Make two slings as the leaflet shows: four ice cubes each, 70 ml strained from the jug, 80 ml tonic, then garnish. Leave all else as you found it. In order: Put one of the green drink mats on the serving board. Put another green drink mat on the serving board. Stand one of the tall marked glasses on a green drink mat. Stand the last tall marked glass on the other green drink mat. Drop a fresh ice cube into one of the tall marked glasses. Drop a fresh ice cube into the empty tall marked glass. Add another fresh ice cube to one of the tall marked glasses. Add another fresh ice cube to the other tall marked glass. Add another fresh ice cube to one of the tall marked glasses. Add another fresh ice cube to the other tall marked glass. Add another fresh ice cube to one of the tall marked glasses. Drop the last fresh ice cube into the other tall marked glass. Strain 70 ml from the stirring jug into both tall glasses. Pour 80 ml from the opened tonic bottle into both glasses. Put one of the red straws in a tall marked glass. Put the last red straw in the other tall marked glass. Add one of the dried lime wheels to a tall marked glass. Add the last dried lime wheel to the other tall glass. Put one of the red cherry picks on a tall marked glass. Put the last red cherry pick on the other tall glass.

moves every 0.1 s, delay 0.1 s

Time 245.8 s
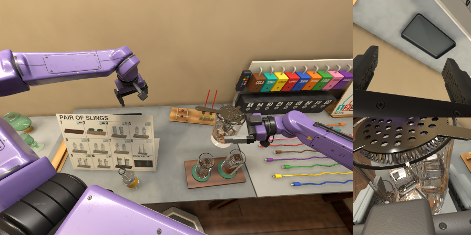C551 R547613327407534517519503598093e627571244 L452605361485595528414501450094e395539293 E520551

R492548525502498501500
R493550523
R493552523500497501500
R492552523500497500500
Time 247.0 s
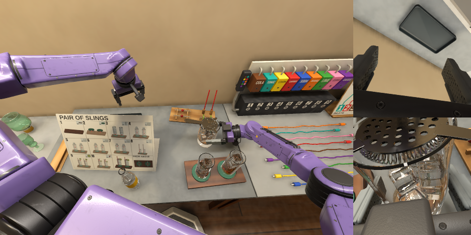C551 R541655346406533512513501599093e602596266 L450606361483594529414500449094e395539293 E520551

hold
hold
hold
hold
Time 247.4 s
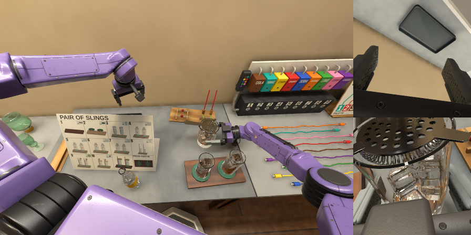C551 R541656346406532512513500599094e601597267 L450606362483594530414500449094e395539294 E520551

hold
hold
hold
hold
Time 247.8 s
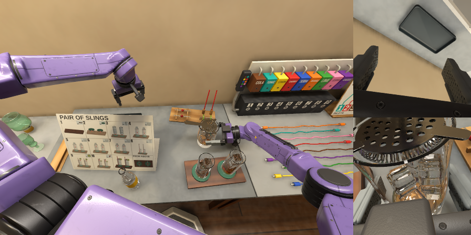C551 R541656346406532512513500599094e601597267 L450606361483594529414500449094e395539293 E520551

L501499500
hold
hold
L500500500
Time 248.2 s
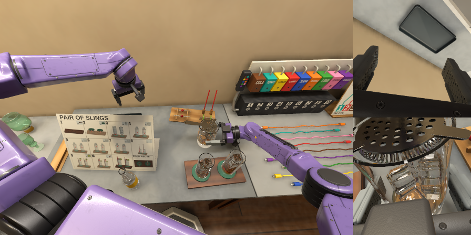C551 R541656346406532512513500599094e601597267 L450606362483594529414500449094e395539294 E520551

hold
hold
hold
hold
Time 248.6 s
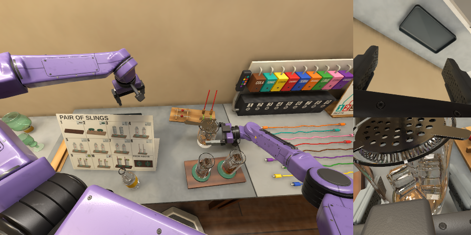C551 R541656346406532512513500599094e601597267 L450606362483594529414500449094e395539294 E520551

hold
hold
hold
hold
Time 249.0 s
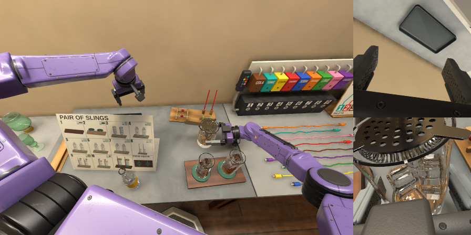C551 R541656346406532512513500599094e601597267 L450606362483594529414500449094e395539294 E520551

hold
hold
hold
R505499499 L505494497500498501482
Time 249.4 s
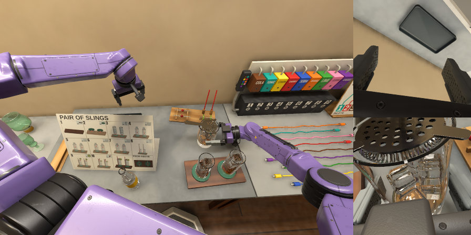C551 R541656346406532512513500599094e601597267 L450606362483594529414500449094e395539294 E520551

R511496498 L511488492499495503500
R523492497 L521479482498491506500
R534488495 L528474471497486509500
R542485493500499498500 L528477456496483511500
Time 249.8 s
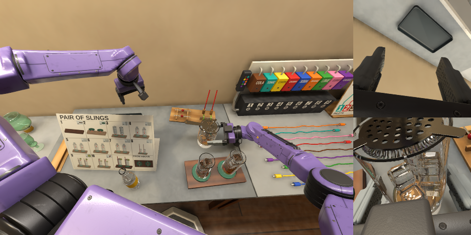C551 R544655346406533512512500599094e603596266 L453603359479594528417497445076e399535295 E520551

R545483491500498495500 L524484444496481512500
R545479484499496487500 L517494433497481513500
R546476476499494478500e535457479 L511502426499481514500
R548473469499492469500 L508507422500481515500
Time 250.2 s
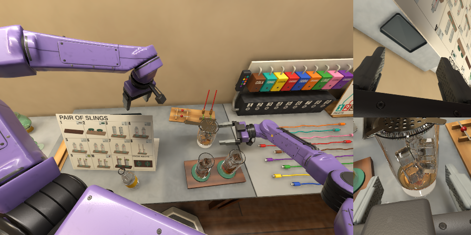C551 R558650343408538510511500599094e609590263 L461596342461590518431484429076e410524295 E520551

R550471465499490464500 L507509422501482516500
R552469463499490462500 L506516427503483516500
R553469463499489461500 L503525435504484517500
R554468464501490461500 L499540447506484517500
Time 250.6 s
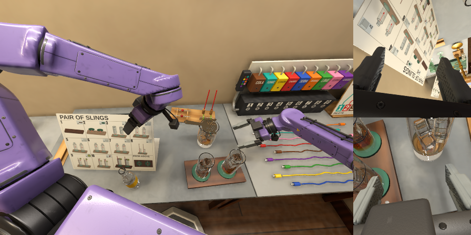C551 R575641332428570502500498600094e621570254 L464599317443581509452475416076e422518297 E520551

R554467465502489460500e509451467 L496551457508486517500
R555466466503489460500e507457464 L494561465510488516500
R555465466504489460500e505463464 L494567470512490515500
R555464467505490461500e505469460 L494569473514493514500
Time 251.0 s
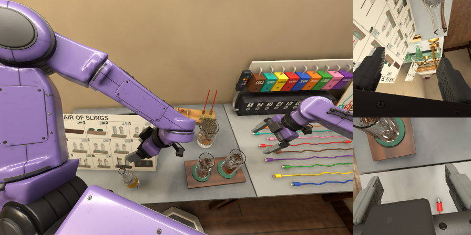C551 R594630320467594498488498599094e625553242 L464615301426567505472476407076e441524308 E520551

R555463467507490461500 L493570474515496513500
R554462468508490462500 L493567475516500512500
R552462470509490464500 L494563477516501511500
R545465474508491468500 L496549482514502508500
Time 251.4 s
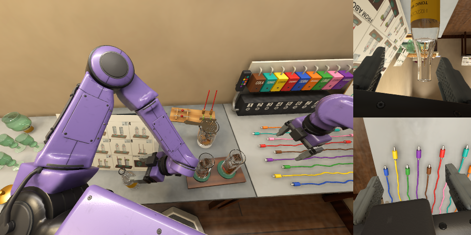C551 R613618308511599505475498597094e628544226 L462639292415551510481488402076e465546318 E520551

R537471479506493473500 L498534487510502505500
R526479485504495480500e504508476 L499518494
R517486491503497486500e503508484 L499508498
R509492495e502506492
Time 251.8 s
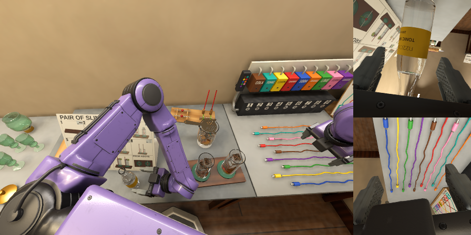C551 R627607300543589517466499594094e630546212 L461653287411542518480500402076e479563317 E520551

hold
L500500500
R500500500
hold
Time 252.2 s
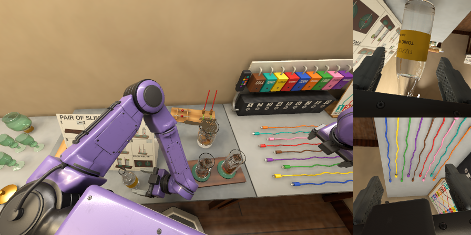C551 R629605299547586518465500594094e630547211 L461653287411542518480500402076e479563317 E520551

hold
hold
R500500500
R501500500
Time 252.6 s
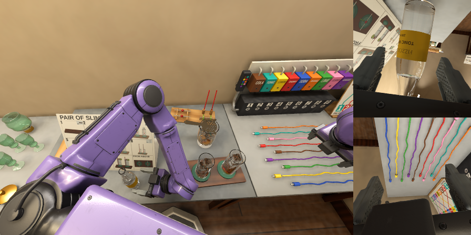C551 R629605299547586518465500594094e630547211 L461653287411542518480500402076e479563317 E520551

hold
hold
hold
R500500500 L496502500
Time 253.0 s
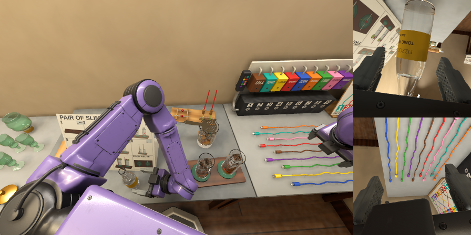C551 R629605299547586518465500594094e630547211 L461653287411542518480500402076e479563317 E520551

L491505500500499500500
L482509502
L476512503
L472513505
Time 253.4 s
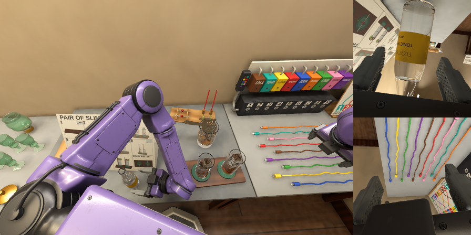C551 R629605299547586518465500594094e630547211 L458655287411542518480500402076e477564318 E520551

L473513505
L479510504
R500500500 L486506503
L493503501
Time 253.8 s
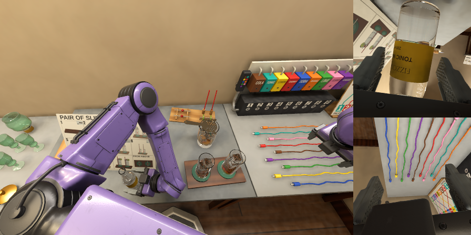C551 R629605299547586518465500594094e630547211 L449659288411542517481500402076e474567320 E520551

hold
hold
L500500500500500500460
L500500500500500500460
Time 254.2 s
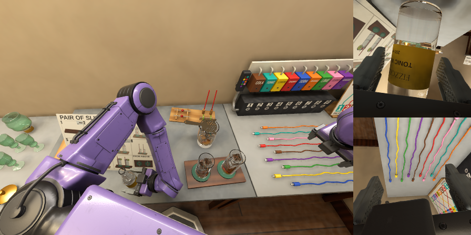C551 R629605299547586518465500594094e630547211 L447660289411542518481500402076e473568320 E520551

L500500500500500500460
L500500500500500500490
L500500500501500500490
L500500500501500500490
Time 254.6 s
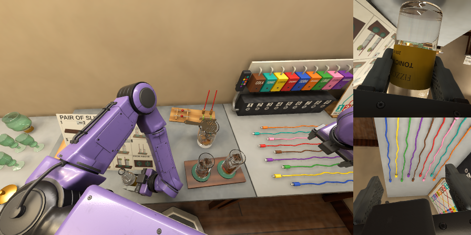C551 R629605299547586518465500594094e630547211 L447660289411542517481500402053e473568320 E520551

hold
hold
hold
hold
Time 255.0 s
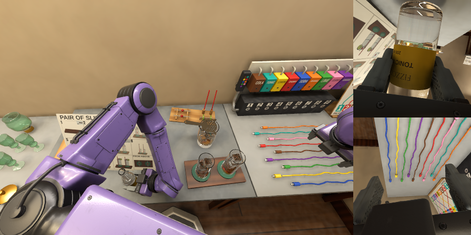C551 R629605299547586518465500594094e630547211 L447660289411542518481500402053e473568320 E520551

hold
hold
hold
L499501501
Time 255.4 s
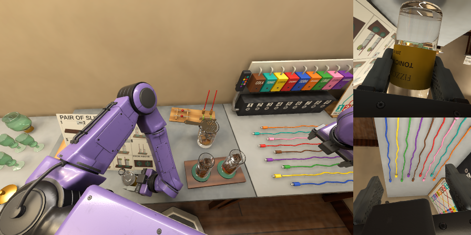C551 R629605299547586518465500594094e630547211 L447660289411542518481500402053e473568320 E520551

hold
hold
L500497501
L500493501
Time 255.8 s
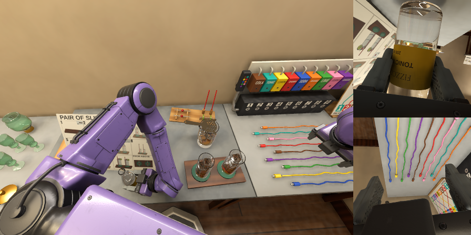C551 R629606299547586518465500594094e630547211 L447660289411542517481500402053e473568321 E520551

L501484500500499499500
L503475499499498499500
L510464498497493498500
L516456498496489498500
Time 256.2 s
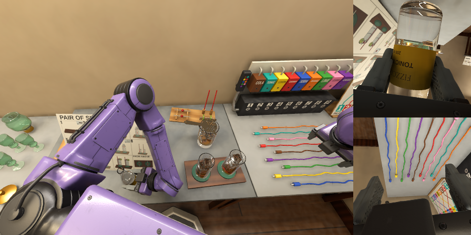C551 R629605299547586518465500594094e630547211 L448656289411543517481500402053e471563320 E520551

L522451498495485497500
L524449498494483496500
L526447498494481496500
L526446498493481495500
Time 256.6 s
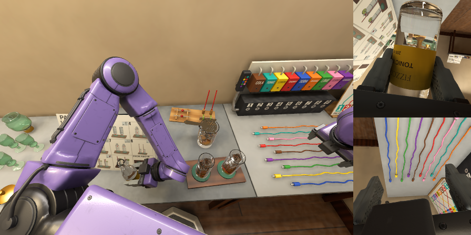C551 R629605299547586518465500594094e630547211 L454640288412547501497495400053e461549320 E520551

L527446498494481495500
L528447498494481494500
L530451499495481494500
L534456501495481494500
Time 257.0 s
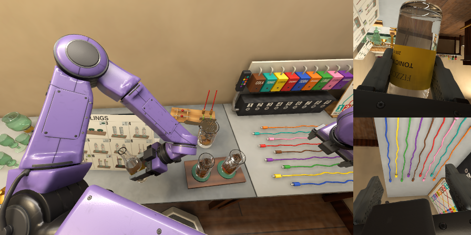C551 R629605299547586518465500594094e630547211 L464622288418553478518487403053e449537317 E520551

L539466505496481494500
L546477508496481493500
L553488512497481493500
L557496514497481493500
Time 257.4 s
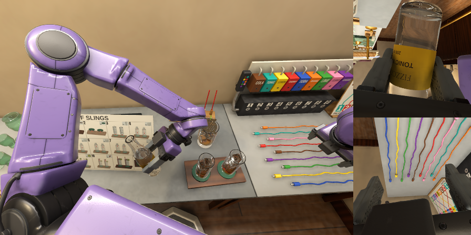C551 R629605299547586518465500594094e630547211 L477609289430557457538480410053e444533315 E520551

L560501516497481492500
L561503516497481492500
L561504517498481492500
L561504517499481492500
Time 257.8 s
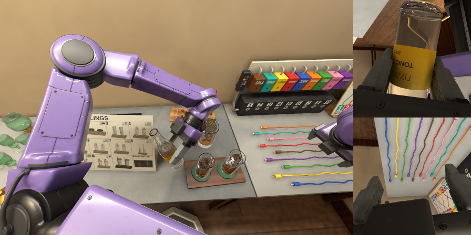C551 R629605299547586518465500594094e630547211 L496608294446561441555473421053e450539318 E520551

L561504517500481491500
L562503517501481491500
L562503517501481491500
L562503518501480492500
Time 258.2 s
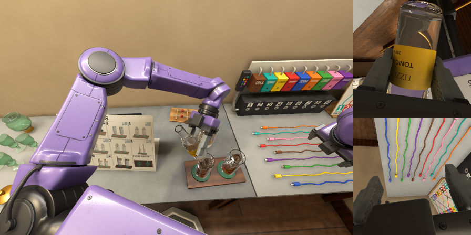C551 R629605299547586518465500594094e630547211 L520609301469565430570465437053e461548320 E520551

L562504518501480492500
L562504519502480492500
L563504519502481491500
L562504520503481491500
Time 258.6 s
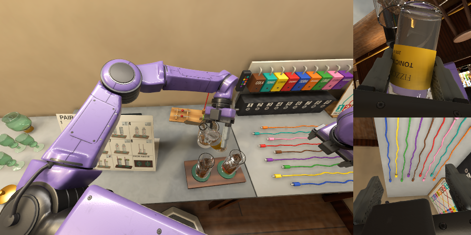C551 R629605299547586518465500594094e630547211 L539610307489567426578460452053e468553320 E520551

L561506519503481492500
L558510519504480492500
L551520518504480492500
L544530518505480492500
